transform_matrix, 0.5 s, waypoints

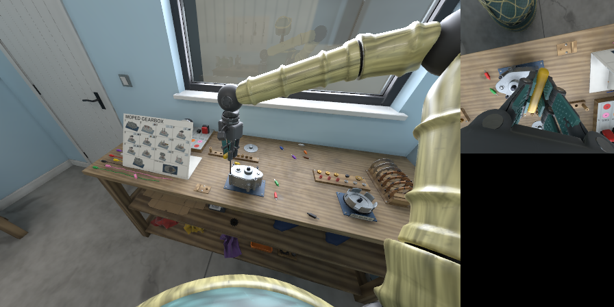R 638 -75 218, 0 1 -100, 76 65 1, 14. Base. Camera 135 -11 618, 78 -10 -62, -13 -99 0
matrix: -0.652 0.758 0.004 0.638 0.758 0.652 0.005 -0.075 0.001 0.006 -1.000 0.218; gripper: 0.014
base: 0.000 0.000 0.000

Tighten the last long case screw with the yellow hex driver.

matrix: -0.994 0.108 0.009 0.640 0.108 0.994 0.011 -0.084 -0.008 0.012 -1.000 0.252; gripper: 0.000
base: 0.001 0.000 0.001
